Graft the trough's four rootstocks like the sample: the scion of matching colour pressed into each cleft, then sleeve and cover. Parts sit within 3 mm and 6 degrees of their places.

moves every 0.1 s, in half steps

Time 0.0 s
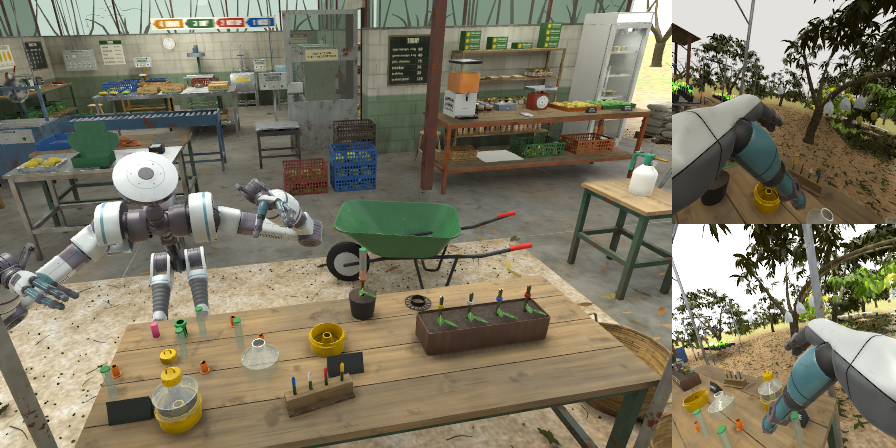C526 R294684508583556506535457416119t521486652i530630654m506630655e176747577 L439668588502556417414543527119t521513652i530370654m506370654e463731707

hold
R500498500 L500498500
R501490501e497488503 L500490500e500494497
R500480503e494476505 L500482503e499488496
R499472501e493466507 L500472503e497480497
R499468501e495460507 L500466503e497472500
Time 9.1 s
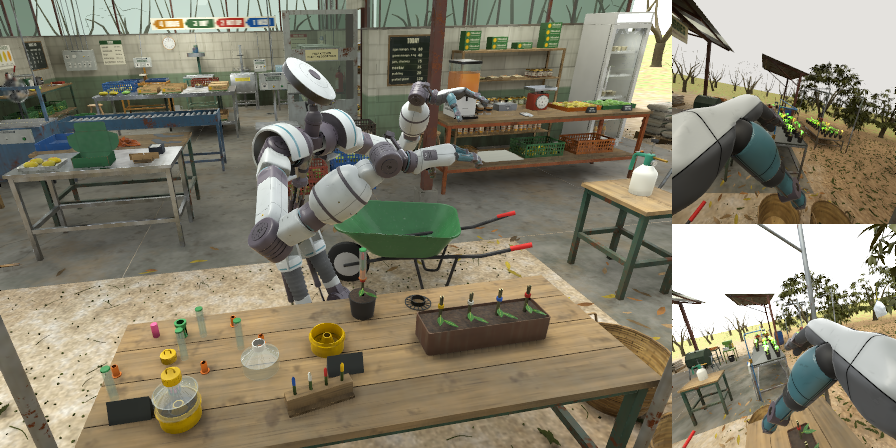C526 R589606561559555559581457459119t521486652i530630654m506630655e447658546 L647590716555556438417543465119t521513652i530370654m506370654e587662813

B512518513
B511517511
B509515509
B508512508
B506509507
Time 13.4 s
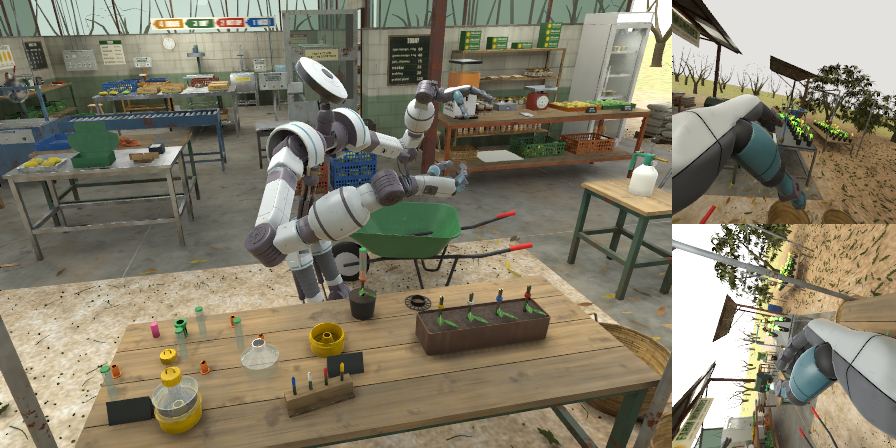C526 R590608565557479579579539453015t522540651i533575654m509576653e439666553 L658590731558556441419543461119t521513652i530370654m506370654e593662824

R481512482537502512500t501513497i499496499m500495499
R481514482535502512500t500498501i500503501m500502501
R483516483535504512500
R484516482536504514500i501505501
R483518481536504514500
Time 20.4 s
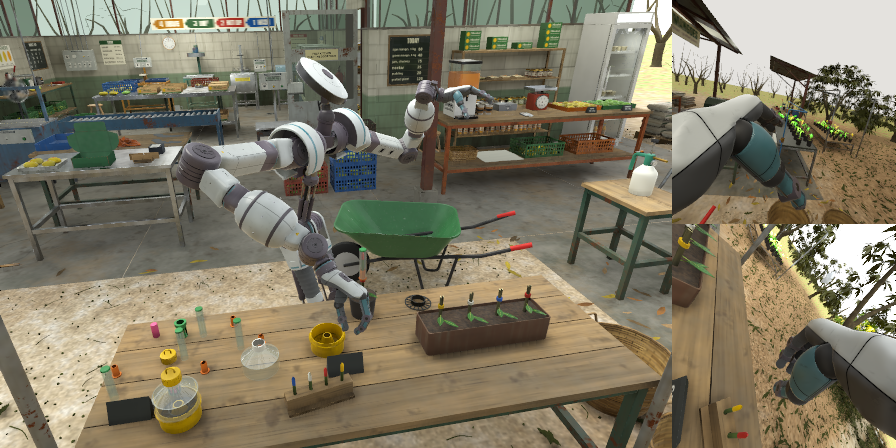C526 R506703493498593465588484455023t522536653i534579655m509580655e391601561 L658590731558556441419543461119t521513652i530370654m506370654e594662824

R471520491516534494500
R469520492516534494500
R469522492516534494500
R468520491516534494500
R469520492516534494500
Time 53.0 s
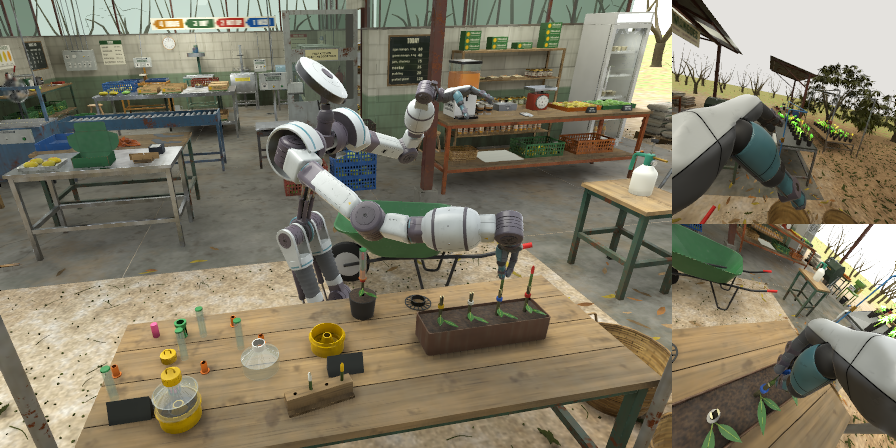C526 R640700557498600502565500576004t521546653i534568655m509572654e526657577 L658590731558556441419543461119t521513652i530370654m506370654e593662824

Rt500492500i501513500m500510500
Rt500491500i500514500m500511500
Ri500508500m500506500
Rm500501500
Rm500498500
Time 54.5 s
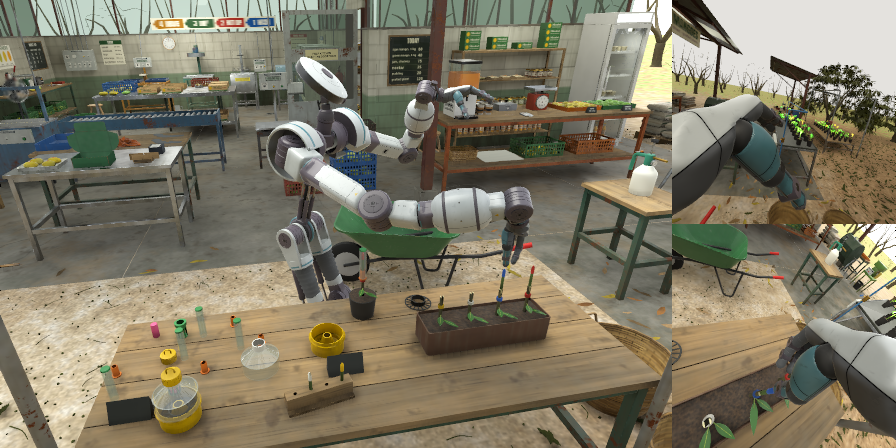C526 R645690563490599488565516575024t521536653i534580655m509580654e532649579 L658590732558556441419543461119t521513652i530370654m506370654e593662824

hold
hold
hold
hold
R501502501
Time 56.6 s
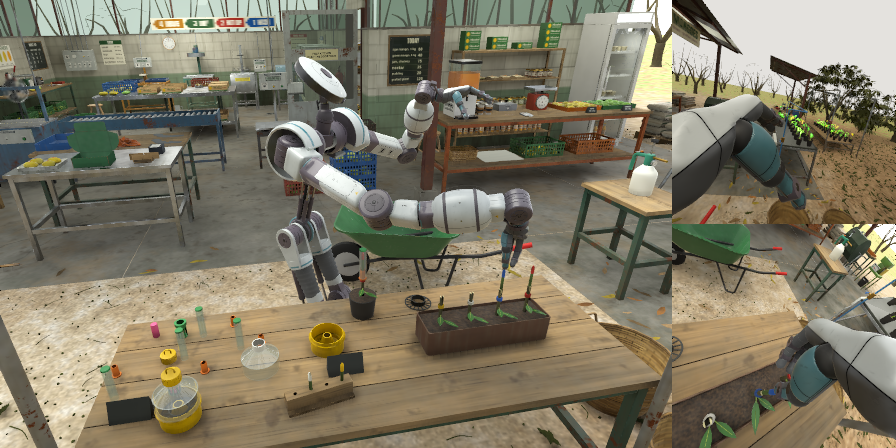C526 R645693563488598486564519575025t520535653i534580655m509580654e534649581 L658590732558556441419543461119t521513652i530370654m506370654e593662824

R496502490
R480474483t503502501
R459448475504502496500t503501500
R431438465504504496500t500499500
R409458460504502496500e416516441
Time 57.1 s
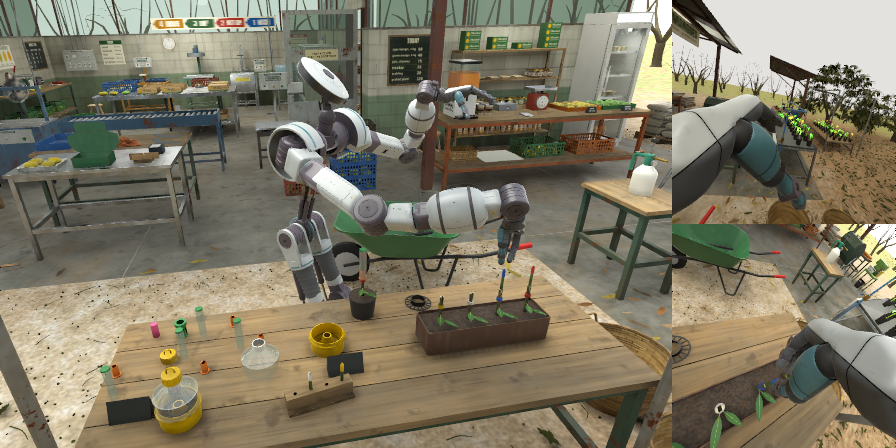C526 R637685559490599488565516574022t523538653i534580655m509580654e525651573 L659590731558556441419543461119t521513652i530370654m506370654e594662824

R399490455503502497500
R400512453504502499500t499499500
R404524452506504500500
R404528452
R401526454503502500500
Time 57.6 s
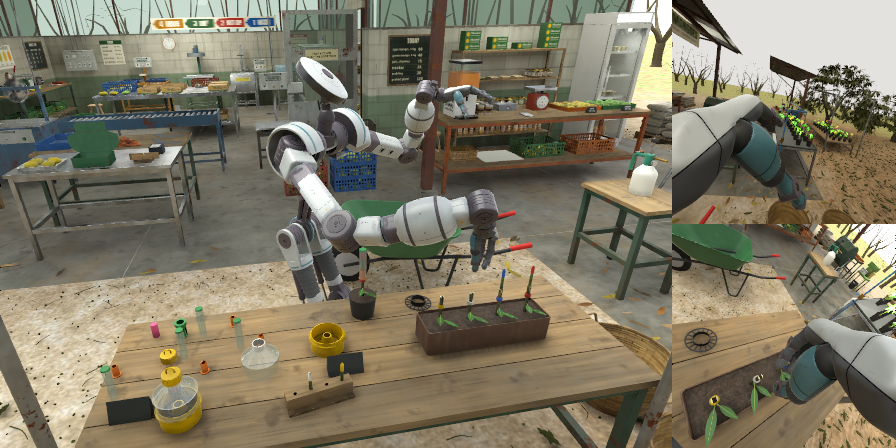C526 R614686548492599490567513573023t522537653i534580655m509580654e500660561 L658590731558556441419543461119t521513652i530370654m506370654e593662824

R399524455503502497500
R401524454504502499500
R402526453503502500500e405510477
R402526453503504500500
R402528453503504500500
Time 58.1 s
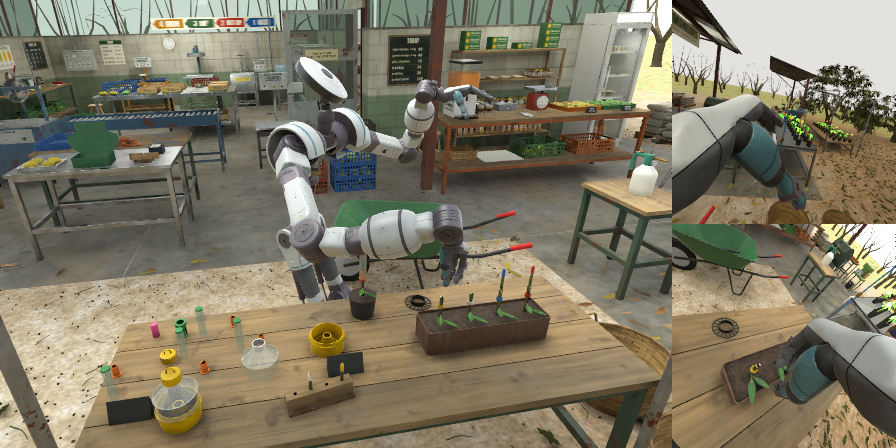C526 R585692535494599492569510572023t522536653i534580655m509580654e474664554 L658589731558556441419543461119t521513652i530370654m506370654e593662824

R402528453503502500500
R402524456504502499500
R402524456
R404528454501502499500
R404530454501502499500
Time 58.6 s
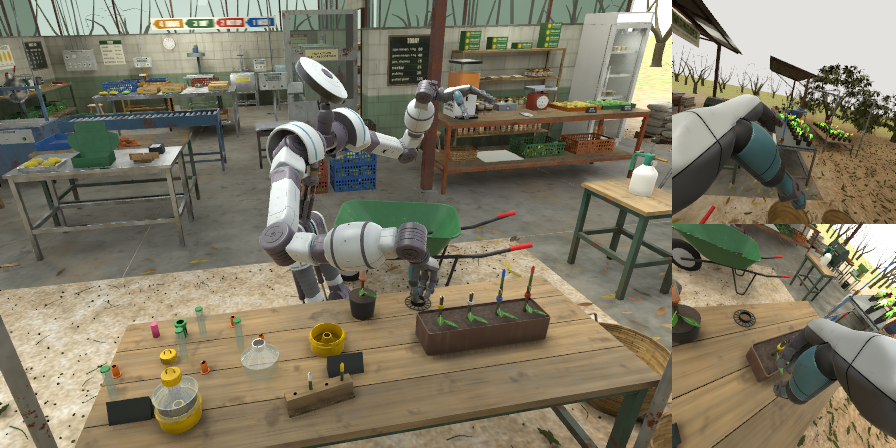C526 R562697524495600494570508571023t522536653i534580655m509580654e450665552 L658590731558556441419543461119t521513652i530370654m506370654e593662824

R404532454503504500500
R404532454503504500500e421480501
R404534454503502500500e422476502
R404534454501502499500
R405536456501502499500
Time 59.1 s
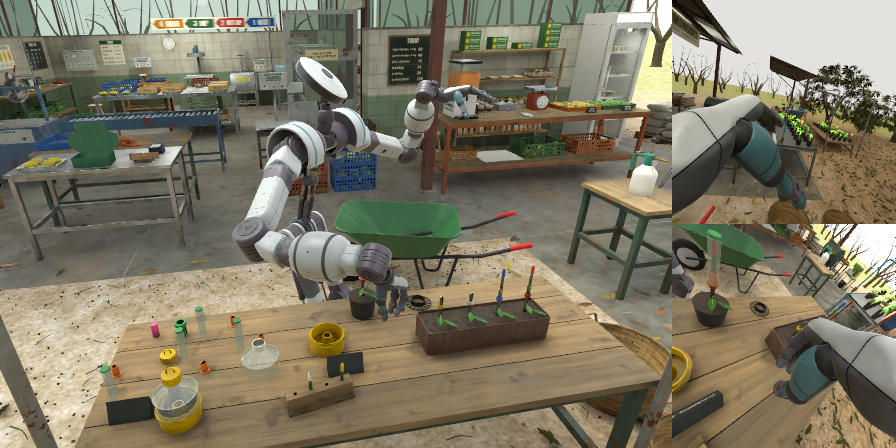C526 R534707511496600496572506569023t522536653i534580655m509580654e428660553 L658590731558556441419543461119t521513652i530370654m506370654e593662824

R406534455501502499500
R406534455501502499500
R405534456503504500500
R405534456503504500500
R405534456501502499500
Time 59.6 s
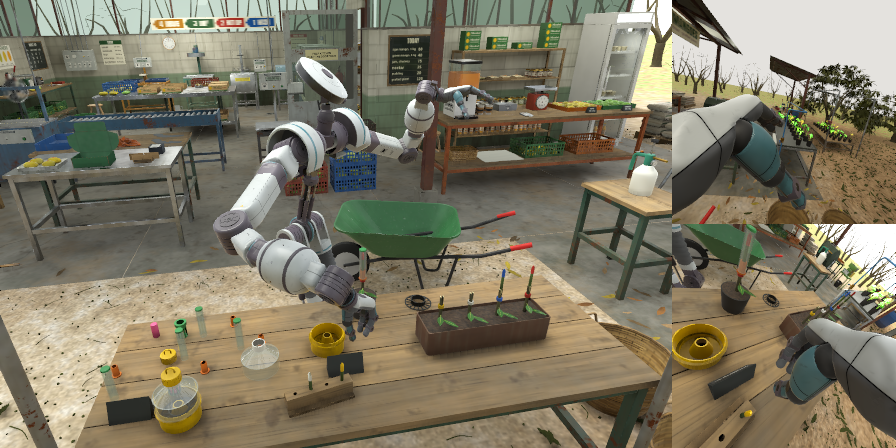C526 R509715499498600498574503567023t522536653i534580655m509580654e413654555 L658590731558556441419543461119t521513652i530370654m506370654e593662824

R405536456501502499500
R405534456501502499500e470478505
R405534456501502499500e476478503
R409532458501502499500e484488503
R417530461
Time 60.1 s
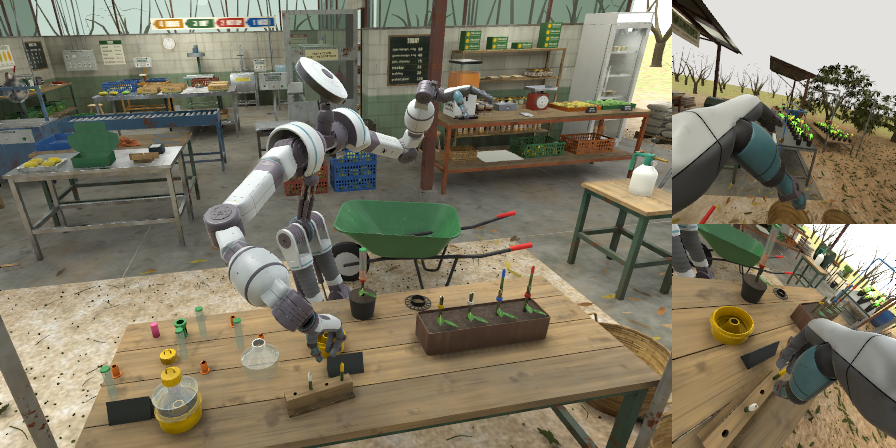C526 R484724488500600499575500566023t522536653i534580655m509580654e406650556 L658590731558556441419543461119t521513652i530370654m506370654e593662824

R437522471501502501500
R456516480
R479508492
R495502497
hold
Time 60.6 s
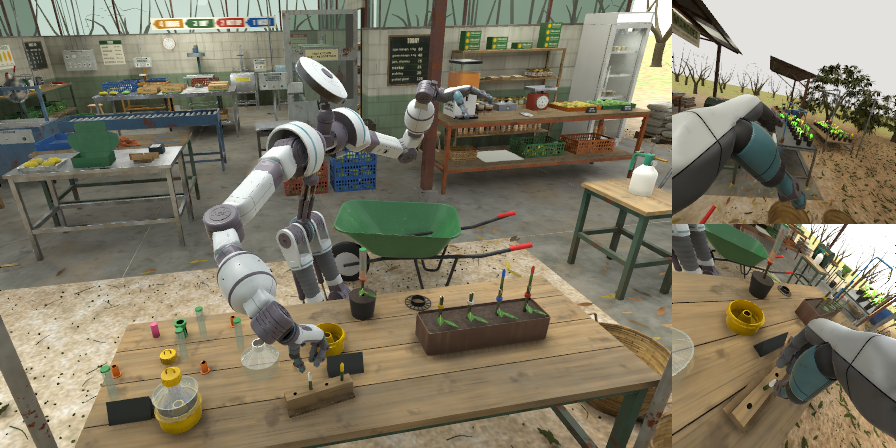C526 R474727483500600500576500565023t522536653i534580655m509580654e406650557 L658590731558556441419543461119t521513652i530370654m506370654e593662824

hold
hold
hold
hold
R500500497
hold
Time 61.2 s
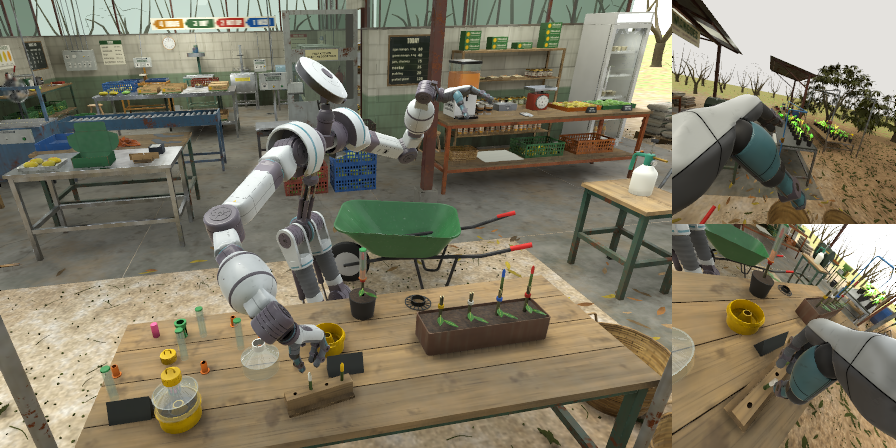C526 R474727483500600500576500565023t522536653i534580655m509580654e406651557 L658590731558556441419543461119t521513652i530370654m506370654e593662824

hold
hold
R500514500
R499528499500502497500
R500542500
R500546497500500497500t500502500i500498500m500499500
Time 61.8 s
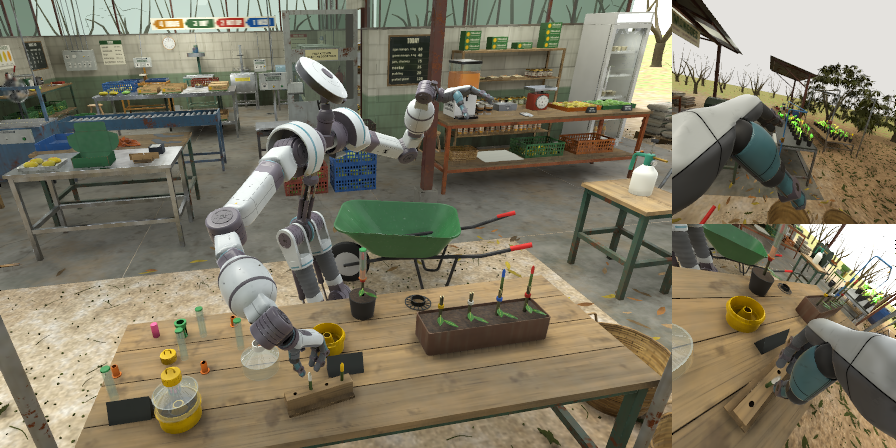C526 R474732483501600500577499564023t522536653i534580655m509580654e407654557 L658590731558556441419543461119t521513652i530370654m506370654e593662824

R501542499t500506500i500495500m500495500
R500532500i500494500
R500516500t500505500i500494500m500495500
Rt500505500i500494500m500495500
Rt499505500i500494500m500495500
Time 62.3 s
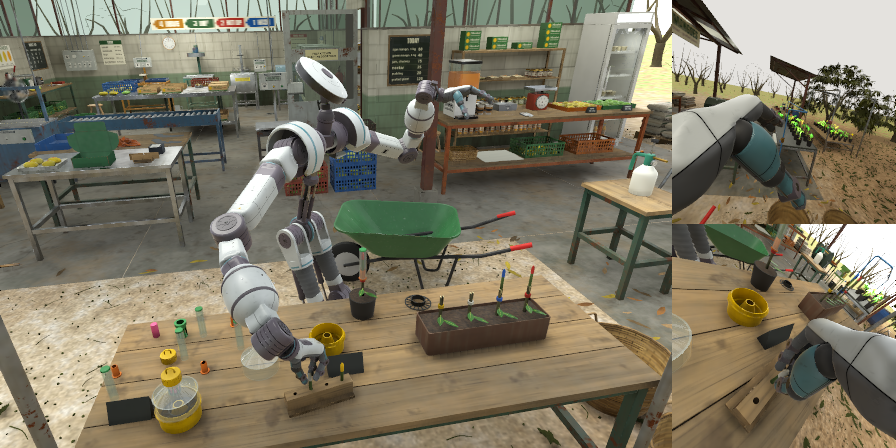C526 R474739482502600500576498565010t522543654i534573655m509574654e410658557 L658590731558556441419543461119t521513652i530370654m506370654e593662824

Rt499505500i500494500m500495500
Rt500505500i500494500m500495500
Rt500505500m500495500
Rt500502499i499498499m500499499
Rt500504498i499499499
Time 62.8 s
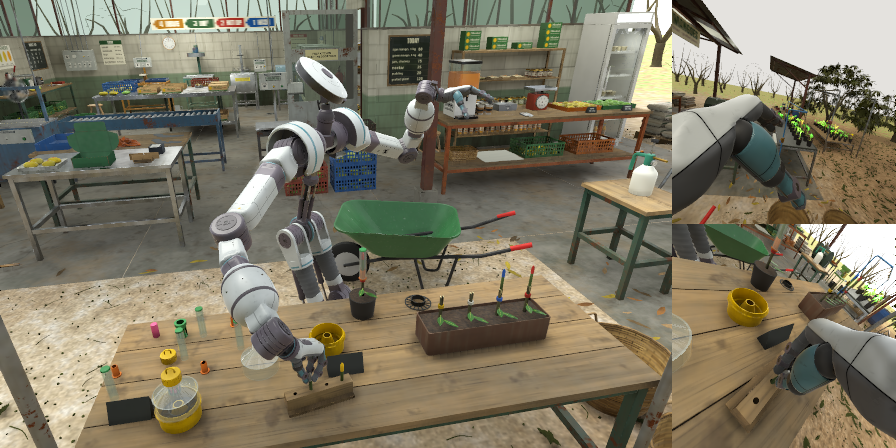C526 R474739482502600500576499565000t521548654i534566655m509569655e410658557 L658590731558556441419543461119t521513652i530370654m506370654e593662824

hold
Rt500505498i500497499m500497499
R500498500t500504499
R500484500
R500464500
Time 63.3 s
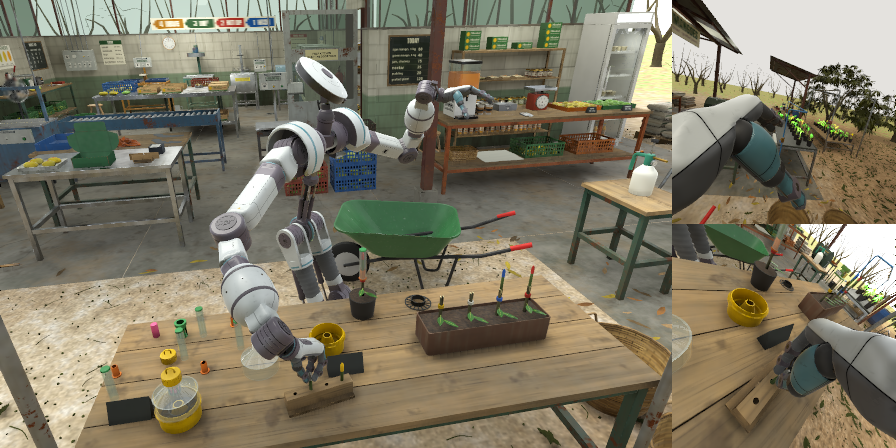C526 R474738482502600500576499565000t521548653i534565654m509569654e410658557 L658590731558556441419543461119t521513652i530370654m506370654e593662824

R500434500
R504414504e471444494
R523406514500502500500
R545410524
R563418532500502500500
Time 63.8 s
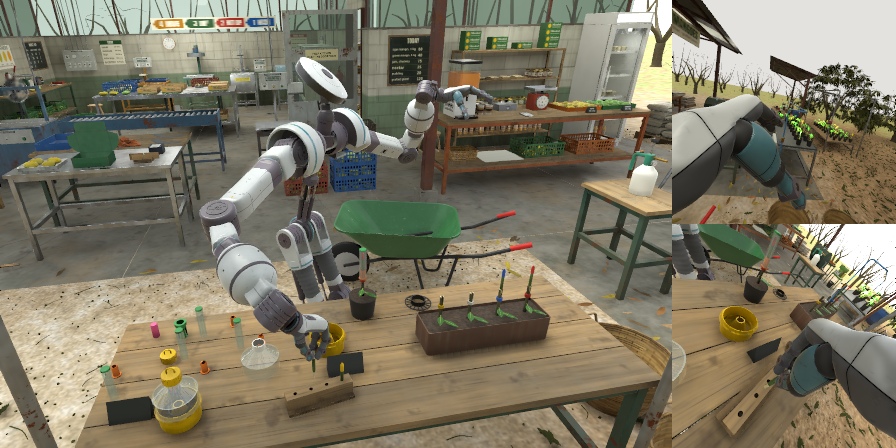C526 R479717485501600499577499564000t521548653i534565654m509569654e403645556 L658590731558556441419543461119t521513652i530370654m506370654e593662824

R573428537
R580438539501502499500
R585444542501504499500
R591458545
R592466547500504500500e526518493
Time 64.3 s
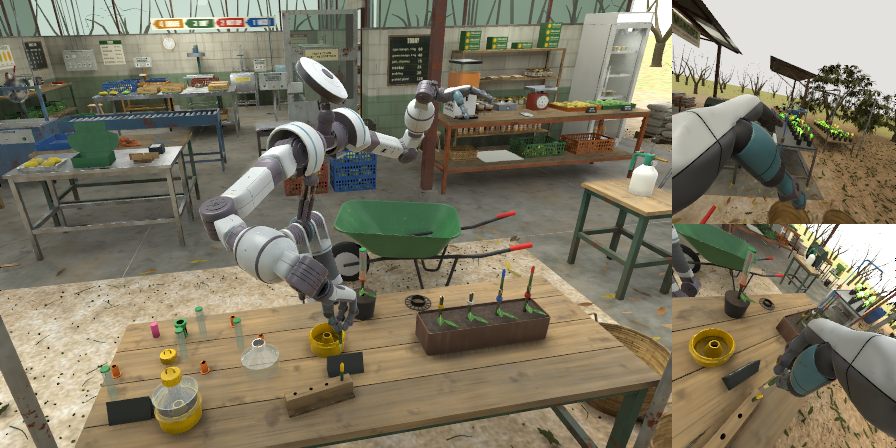C526 R500701496501600499578500562000t521548653i534565654m509569654e405643555 L658590731558556441419543461119t521513652i530370654m506370654e594662824

R596474548
R596474548500504497500
R596478548500504497500
R595476547499504499500
R597478550500504500500
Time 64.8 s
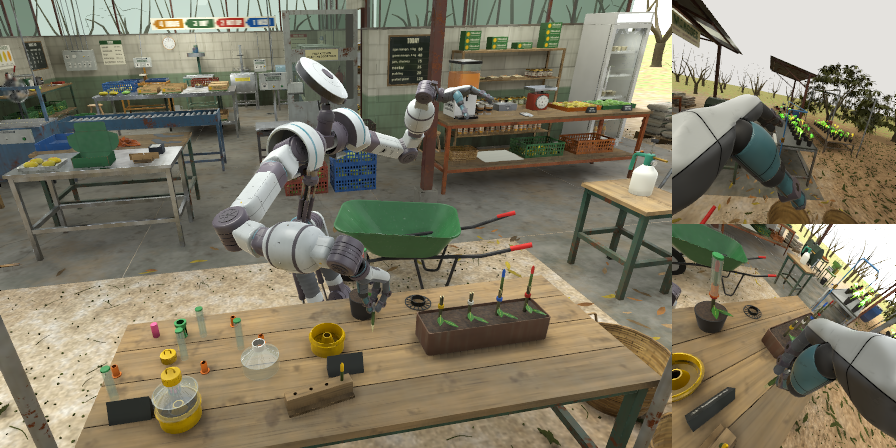C526 R525695508501600499581500559000t521548653i534565654m509569654e416652553 L658590731558556441419543461119t521513652i530370654m506370654e594662824

R597478550
R596478548499504499500
R596476548499504499500e564522494
R595476550e570518494
R595476550500504500500
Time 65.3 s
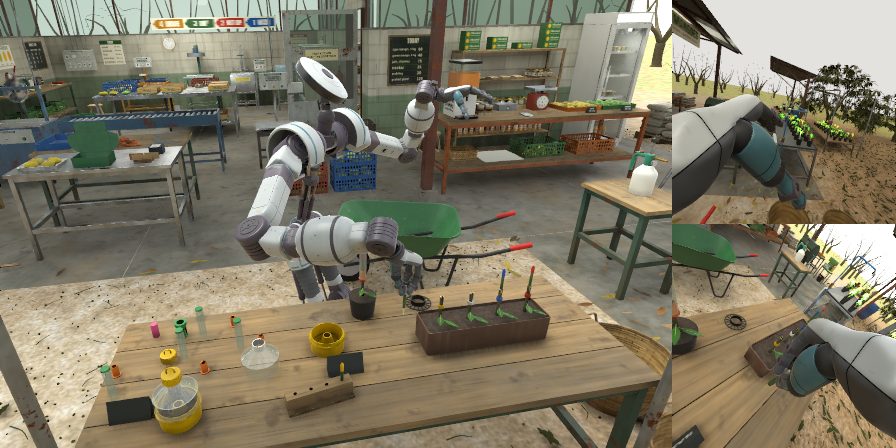C526 R551689521500600499582500557000t521548653i534565654m509569654e435659551 L658590731558556441419543461119t521513652i530370654m506370654e593662824

R596480551
R597484550499504499500
R599490549499504499500
R597494550
R599500551499504499500
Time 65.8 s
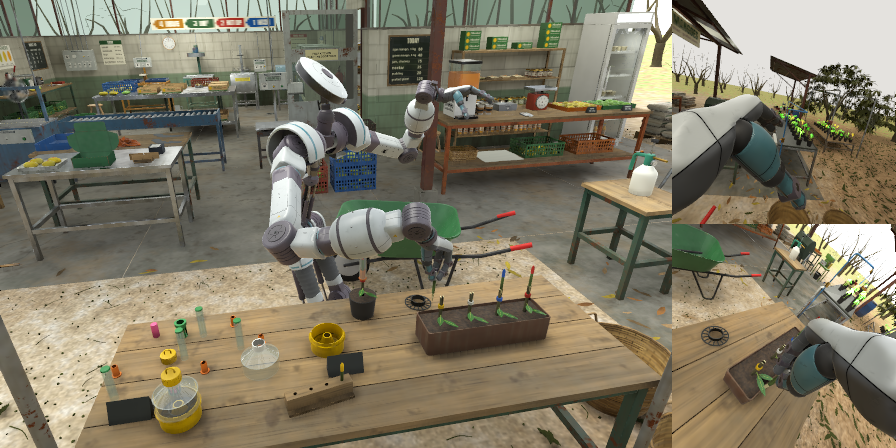C526 R577685535500600499584501554000t521548653i534565654m509569654e457664552 L658590731558556441419543461119t521513652i530370654m506370654e593662824

R597504550
R597510550499504499500
R595510550
R593512548500504500500
R587510544e570500519
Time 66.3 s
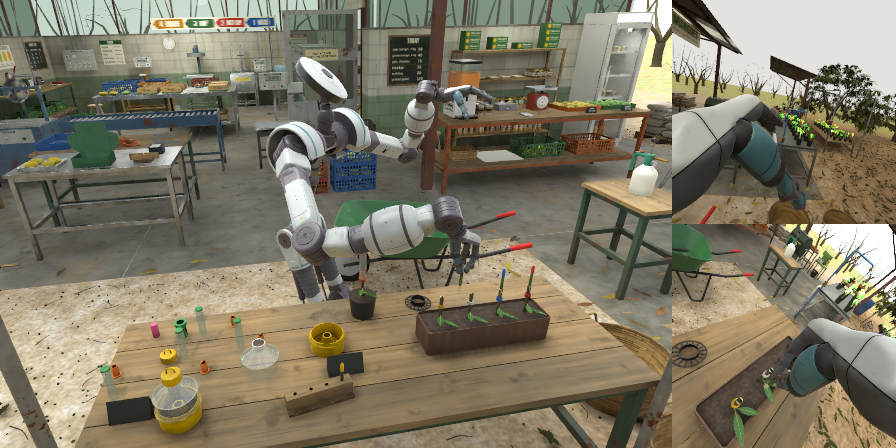C526 R602687548499600498586501551000t521548653i534565654m509569654e479667557 L658590731558556441419543461119t521513652i530370654m506370654e593662824

R566508535499502499500
R541504522
R519502510500502497500
hold
R499500499
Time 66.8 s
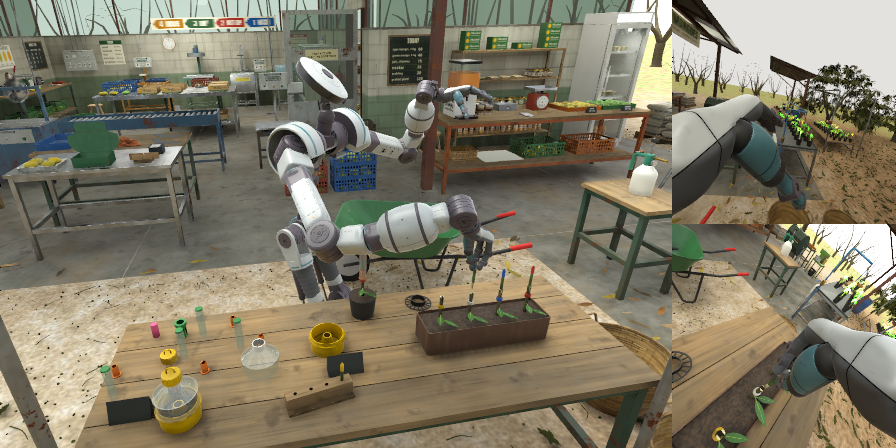C526 R613688553500600498587501550000t521548653i534565654m509569654e488667559 L658590731558556441419543461119t521513652i530370654m506370654e593662824

hold
hold
R500502500500496500500
R499504499500490497500
R499508499502484496500
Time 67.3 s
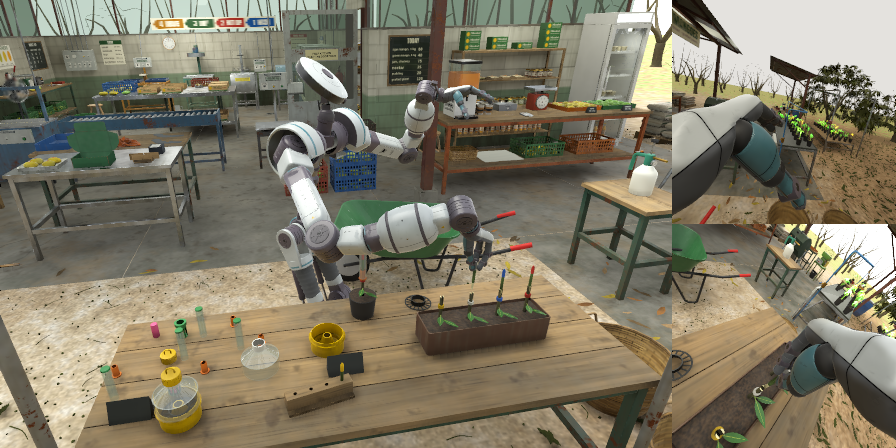C526 R613689553501600498585500553000t521548653i534565654m509569654e488667559 L658590731558556441419543461119t521513652i530370654m506370654e593662824

R499512499502480496500
R499516499501482499500
R500522497501488499500
R500530500
R500534500500498500500
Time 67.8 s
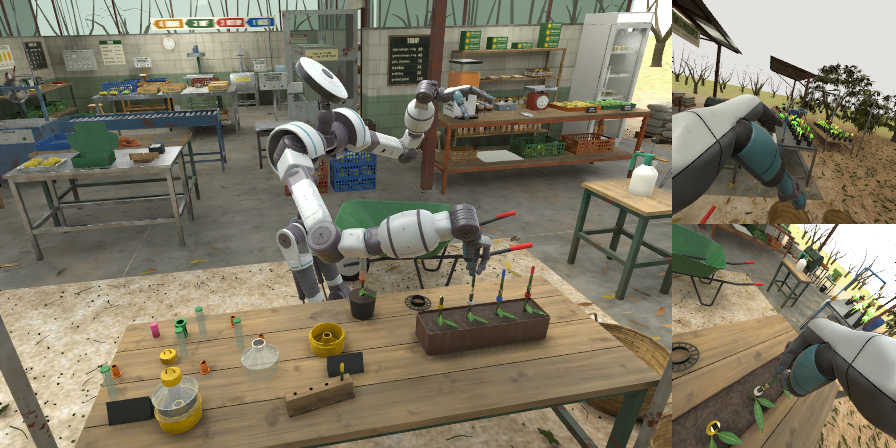C526 R612694553503600500578497563000t521548653i534565654m509569654e489669560 L658590731558556441419543461119t521513652i530370654m506370654e593662824

R500530500
R500522500
R500514500
R500508500i500499500
Rt500501500i500499500m500499500
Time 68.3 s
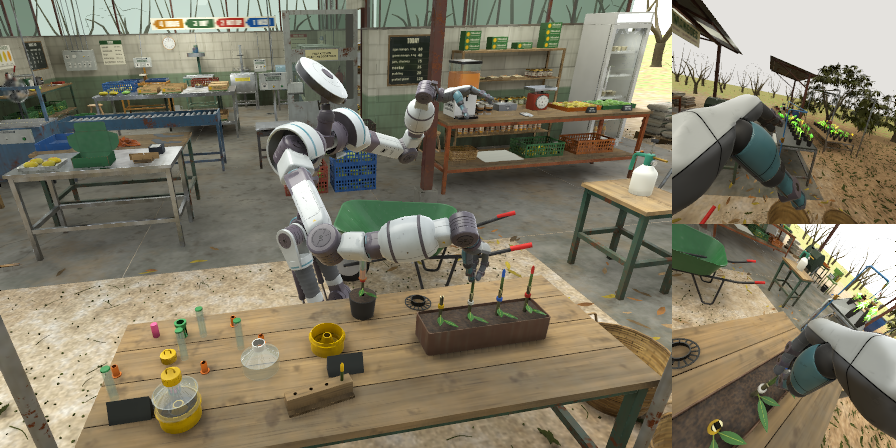C526 R612699552503600500578498563000t521548653i534565654m509569654e489671561 L658590731558556441419543461119t521513652i530370654m506370654e593662824

Rt500499500i500501500m500501500
hold
Rt500499500i500502500m500501500
Rt500499500i500502500m500502500
Rt500497500i500504500m500504500
Rt500493500i501511500m500508500
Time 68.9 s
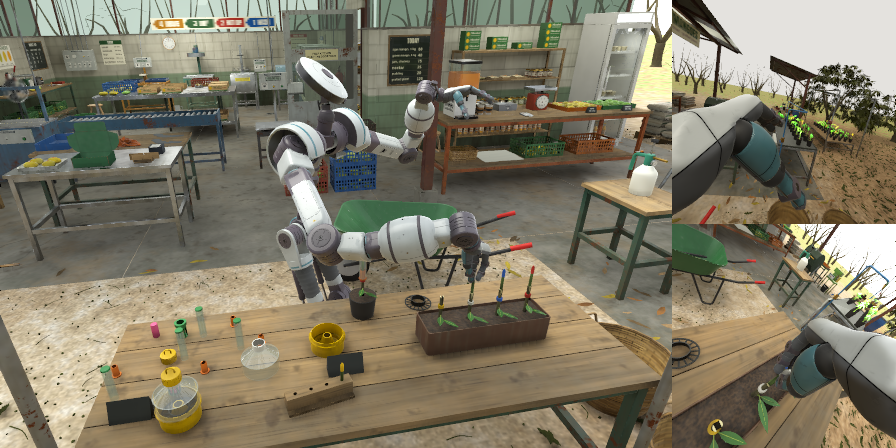C526 R612699553503600500578498563002t521546653i534567655m509571654e489671561 L658590731558556441419543461119t521513652i530370654m506370654e593662824

R500500500t500490500i501516500m500512500
Ri499514500m500511500
Ri499505500m500504500
Ri499499500m500499500
Ri500497500m500497500
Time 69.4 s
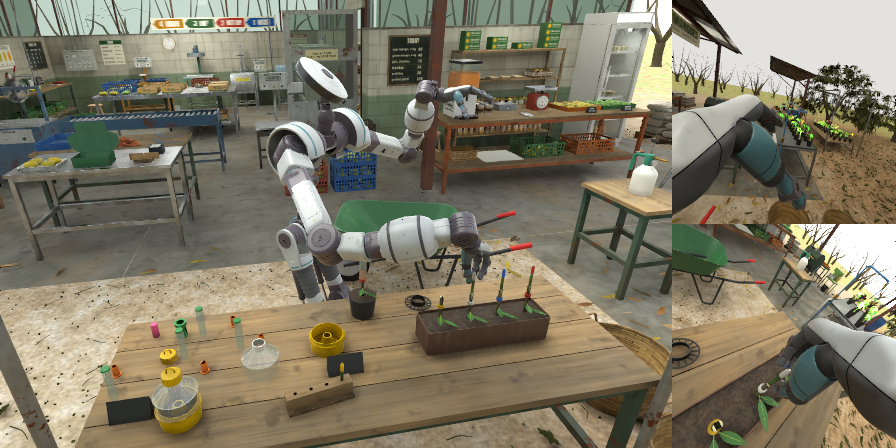C526 R612700553503600500578498563025t521536653i534582654m509582654e489671561 L658590731558556441419543461119t521513652i530370654m506370654e593662824

R500496500i500498500
R500490500
R500476500
R501466501499500501500
R509460508494500508500
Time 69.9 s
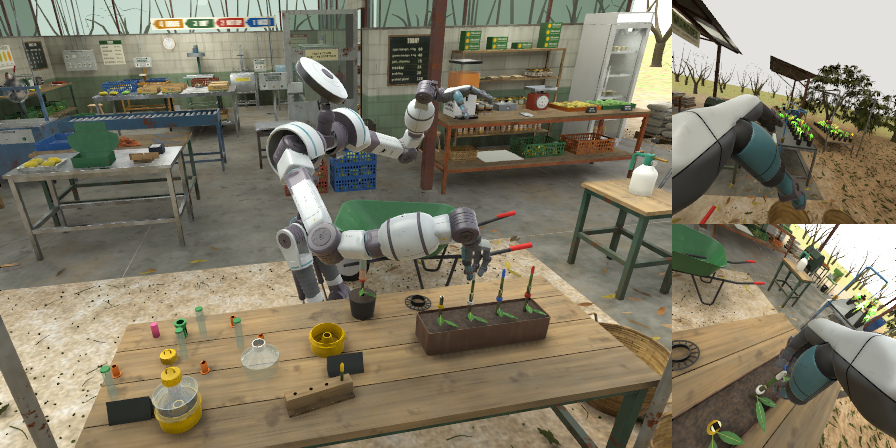C526 R612695553503600499578498563024t521536653i534580654m509580654e489669561 L658590731558556441419543461119t521513652i530370654m506370654e593662824

R520466517490500516500
R532478525487500519500
R537492526486500520500
R524500519491500514500
hold
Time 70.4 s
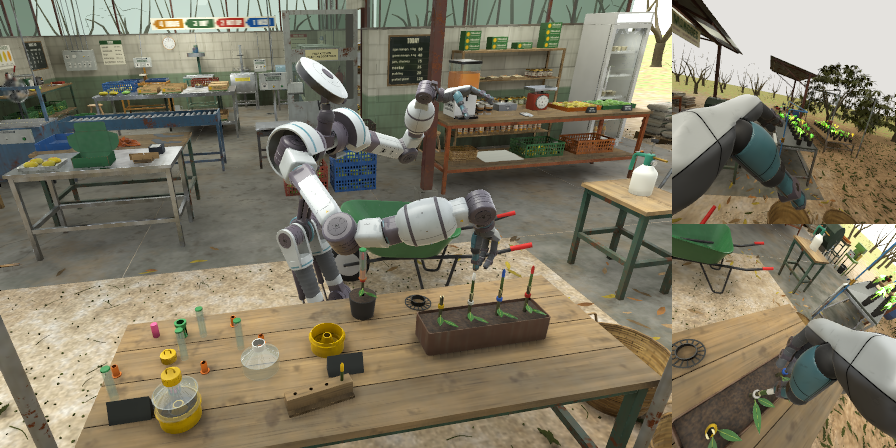C526 R619690558488599490576515563024t521536653i534580654m509580654e502662563 L659590732558556441419543461119t521513652i530370654m506370654e593662824

R497500497499500501500
hold
R500500500
hold
hold
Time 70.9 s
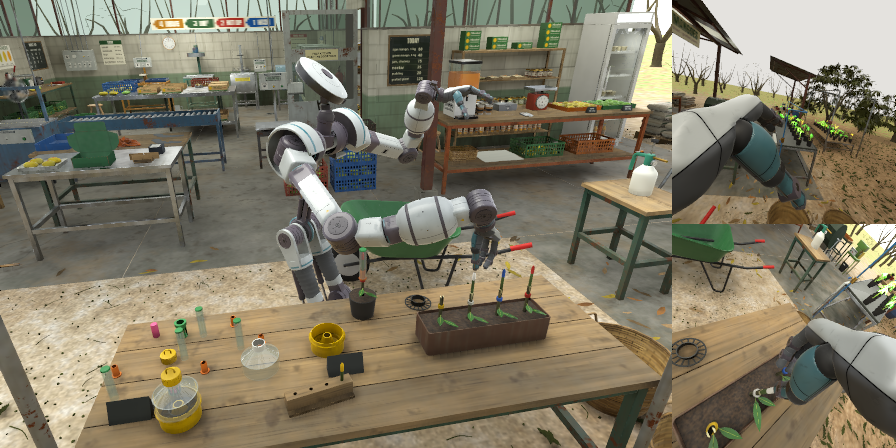C526 R618690557488599489576516562024t521536653i534580654m509580654e503662563 L658590731558556441419543461119t521513652i530370654m506370654e593662824

R501500501
R501500501
hold
hold
hold
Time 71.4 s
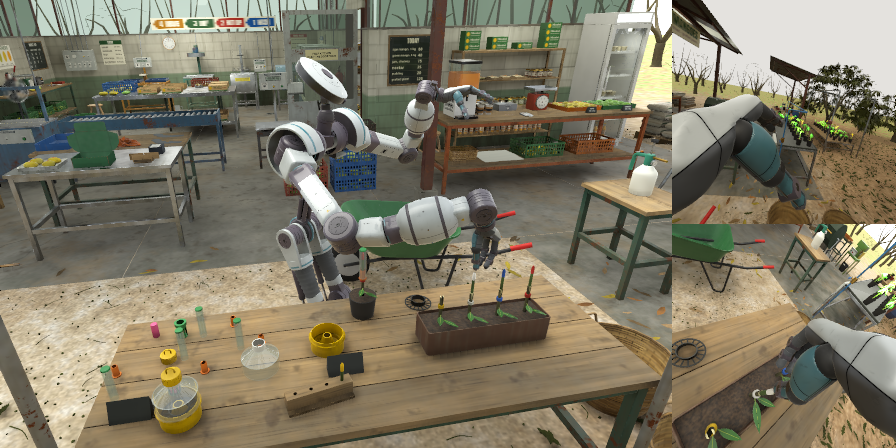C526 R619690557488599489576516562024t521536653i534580654m509580654e503662563 L658590731558556441419543461119t521513652i530370654m506370654e593662824

R500512500
R499524501501502499500
R497536500
R497536497
R497538497t501501500
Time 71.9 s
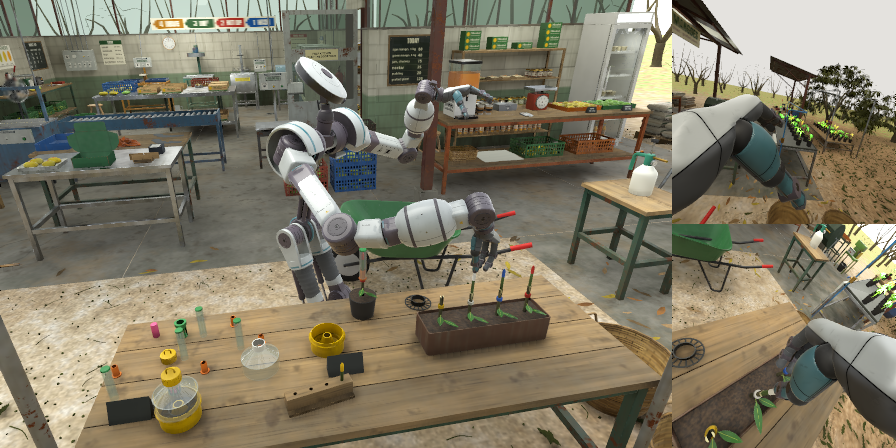C526 R618693558488599489577516562024t520535653i534580654m509580654e502663564 L658589732558556441419543461119t521513652i530370654m506370654e593662824

hold
hold
Rt503502500
R502528496t503502500
R500514497t503502501
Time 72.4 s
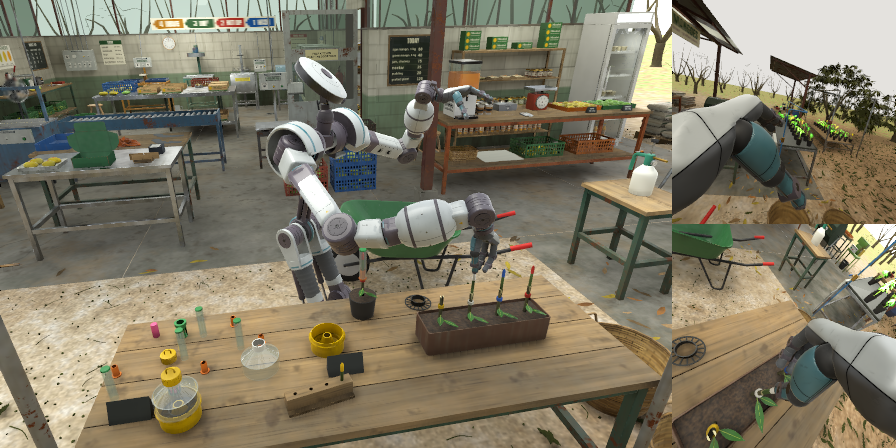C526 R618694558487599488577517561025t520535653i534580654m509580654e502663564 L658590732558556441419543461119t521513652i530370654m506370654e593662824

R498496494504498499500t504502501
R481470485t504503501
R459446475504498496500e462478475
R432440462t500499500
R412458455503496497500t498499500
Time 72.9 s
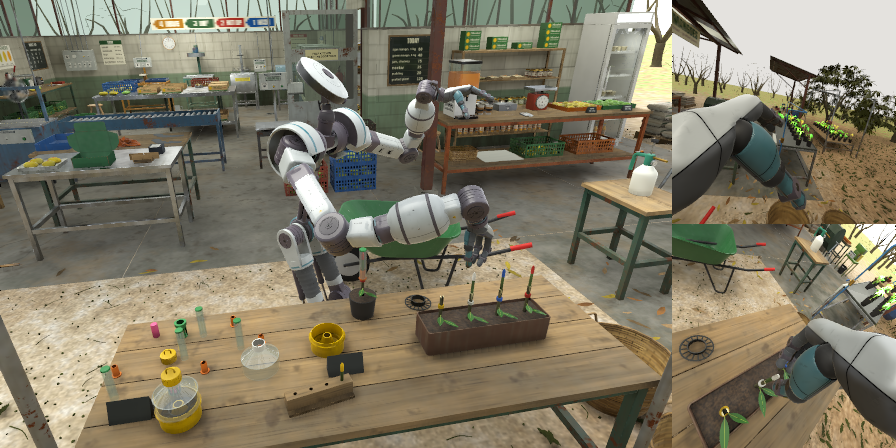C526 R608684552489599490576515563022t523537654i534580654m509580654e495660559 L658589731558556441419543461119t521513652i530370654m506370654e594662824

R405492450504496499500t498498500
R408512448504496499500
R410528446504496499500
R408532448504494499500
R408532450
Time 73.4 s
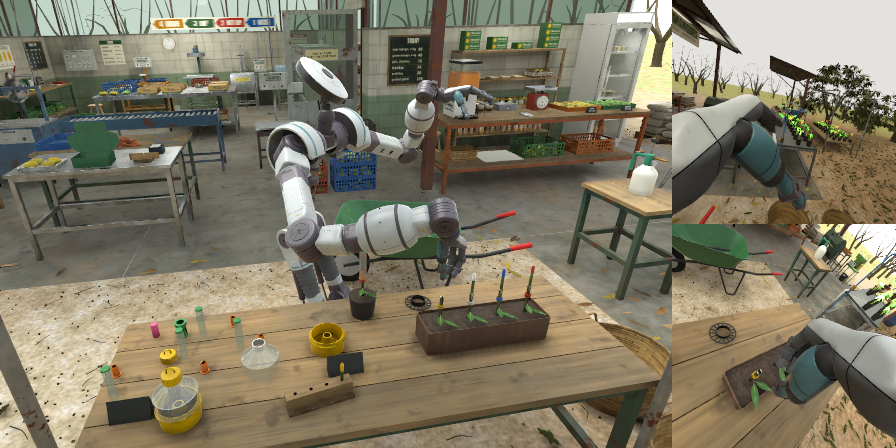C526 R584688538492599492574511567024t522536654i534580654m509580654e473663553 L658590731558556441419543461119t521513652i530370654m506370654e593662824

R408532450501496499500
R409536452503496497500e414498490
R411540451504496499500
R412542449504496499500
R412544449504496499500
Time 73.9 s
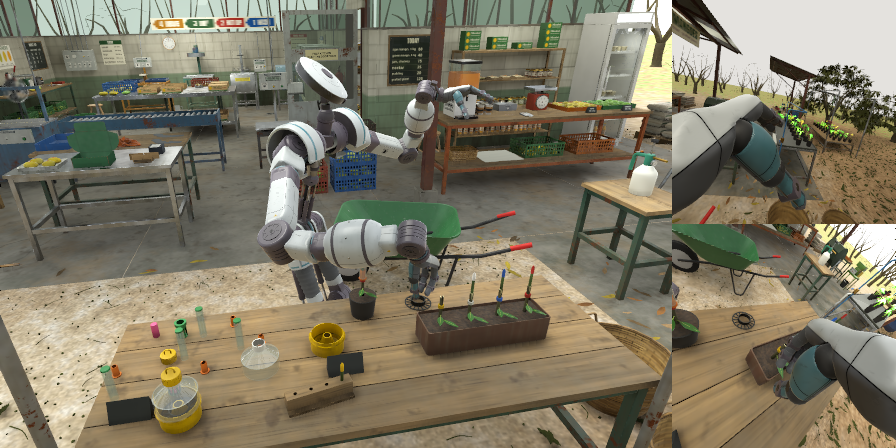C526 R562697527494600494572508569024t522536654i534580654m509580654e451663551 L658590731558556441419543461119t521513652i530370654m506370654e593662824

R411544451501496499500
R412542452501496499500
R414542454501496499500
R412544452503496500500
R412546452504496499500
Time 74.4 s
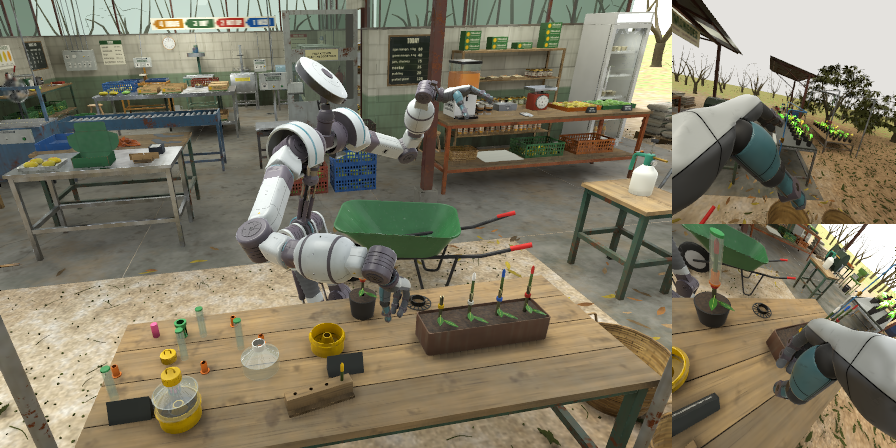C526 R537709513496600496569505572024t522536654i534580654m509580654e433661552 L658590732558556441419543461119t521513652i530370654m506370654e593662824

R412544452503496497500e447484504
R412542452501496499500
R412542452501496499500
R412542452501496499500
R415542452501496499500
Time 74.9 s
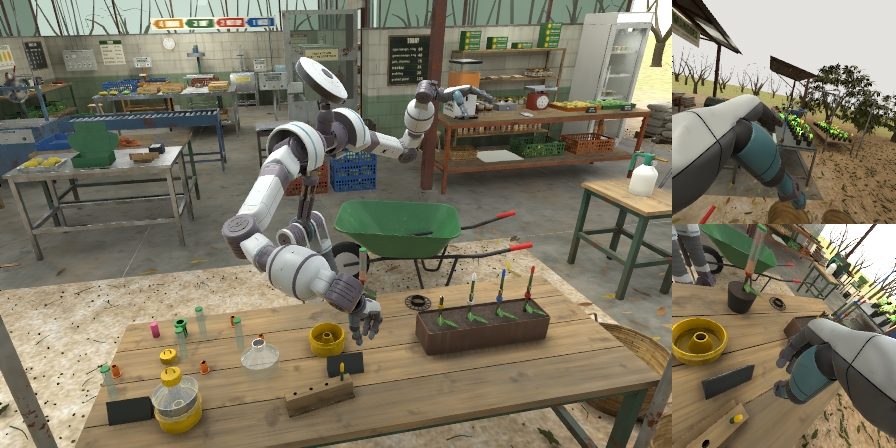C526 R514720500499600498566502575024t522536654i534580654m509580654e421658554 L658590731558556441419543461119t521513652i530370654m506370654e593662824

R418540455503496500500
R425538460503496500500
R442530468500496500500
R462520478500498500500
R482510489
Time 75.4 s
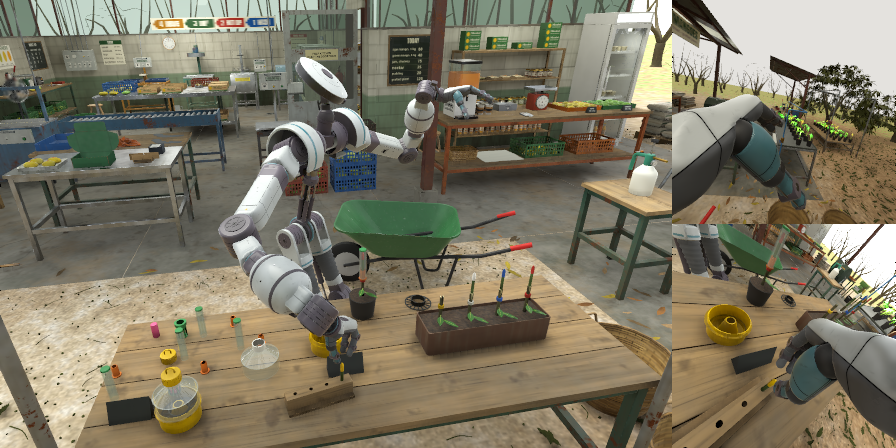C526 R498727492501600500564499577024t522536654i534580654m509580654e418658554 L658590731558556441419543461119t521513652i530370654m506370654e593662824

hold
hold
hold
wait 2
R499500499
R496500498
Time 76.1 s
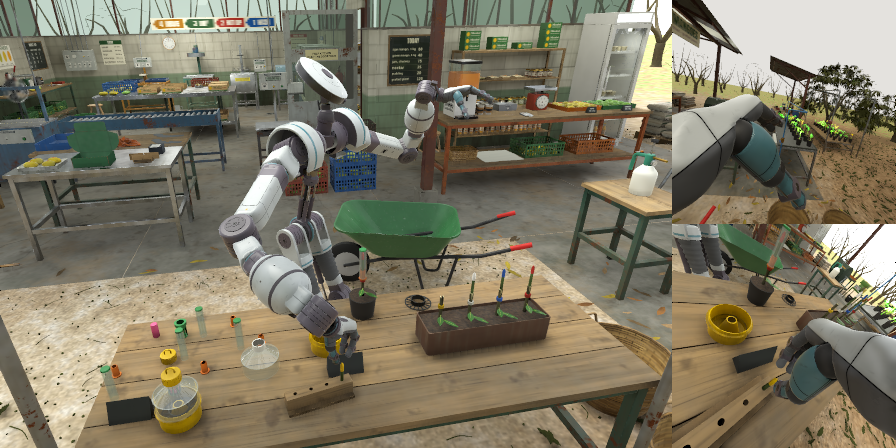C526 R498728491500600500564500577024t522536654i534580654m509580654e419658554 L658590731558556441419543461119t521513652i530370654m506370654e593662824

hold
hold
hold
R503514500
R503528500499500501500
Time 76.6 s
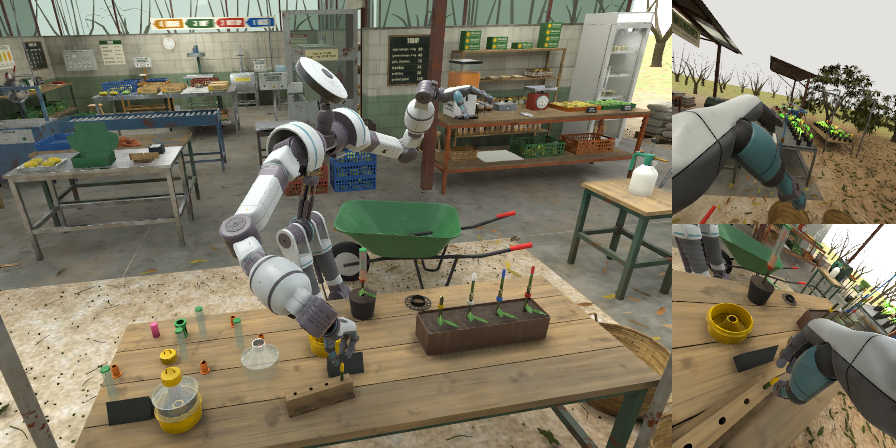C526 R498728491500600500564500577024t522536654i534580654m509580654e419659554 L658590731558556441419543461119t521513652i530370654m506370654e593662824

R504542502498498504500e513512502
R503546500t500503500i500499500m500498500e514512501
R501542499499500501500t500506500i500495500m500495500
R500532500
R500514500t499506500i500495500m500495500
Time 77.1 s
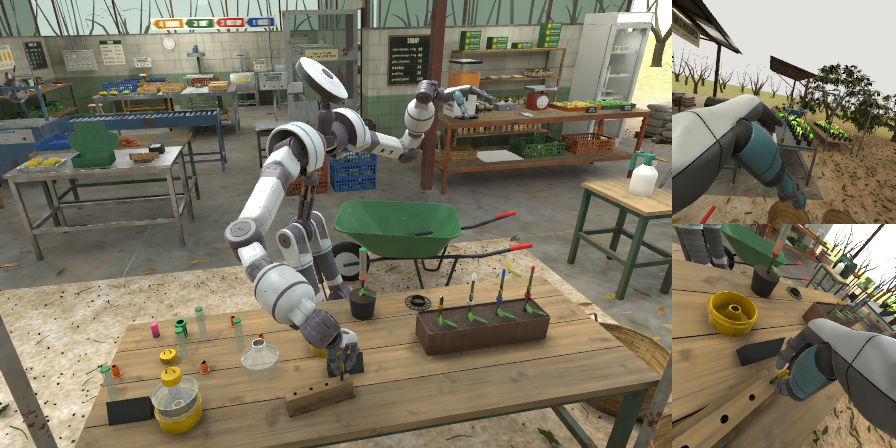C526 R498739491498600499564502577014t522541654i534576655m509576654e422662555 L658590731558556441419543461119t521513652i530370654m506370654e593662824

R500506500t499505500i500495500m500495500
Rt500505500i500495500m500495500
Rt500506500i500495500m500495500
Rt500506500i500495500m500495500
Rt500505500i500495500m500495500
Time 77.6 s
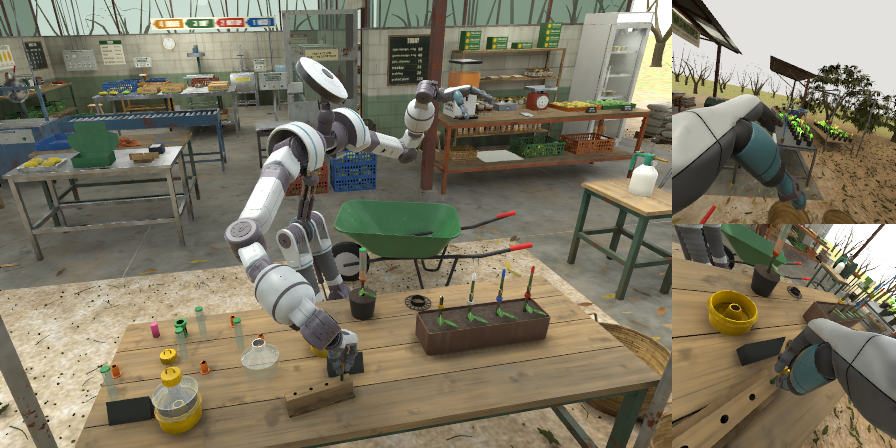C526 R498739491498600499564502577001t521548654i534569655m509569655e422663555 L658590731558556441419543461119t521513652i530370654m506370654e593662824

Rt500502499i499499500m500499500
Rt500505498i499498499m499499499
Ri499499499
R500500500t501506498i500496499m500497499
R500496500t501506499
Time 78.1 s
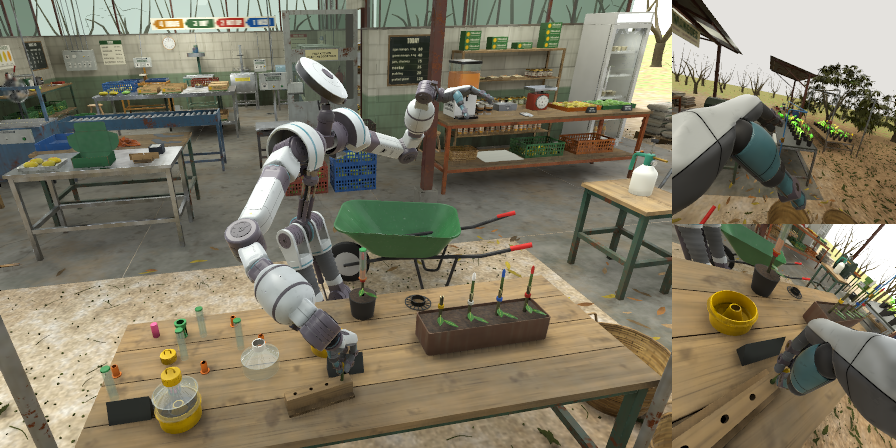C526 R498740491498600499564502577000t521549653i534569655m509568654e422663555 L658590731558556441419543461119t521513652i530370654m506370654e593662824

R500482500
R500462500
R501434501
R508412506
R531410520500502500500
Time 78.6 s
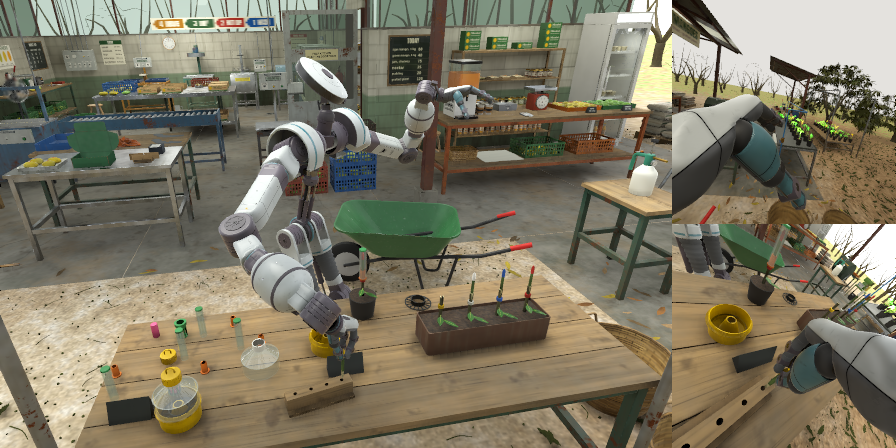C526 R499727492498600498564502577000t521550654i535568655m509568655e419657554 L658590731558556441419543461119t521513652i530370654m506370654e593662824

R557424538500504500500
R575436549
R583442552501504499500e513494494
R586450555501506499500
R586454555501506499500
